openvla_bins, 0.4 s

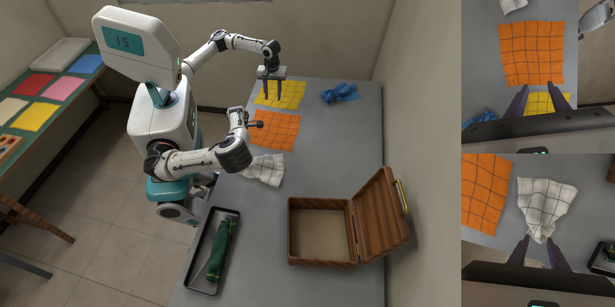R 61 14 1215, 15 61 78, -15 79 -60, 46. L 209 -280 1351, 14 62 77, -95 -12 27, 51. Base. Camera 1052, -15 -62 -77

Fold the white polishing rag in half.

129 122 114 120 101 94 98 128 128 128 128 128 128 101 128 128 128
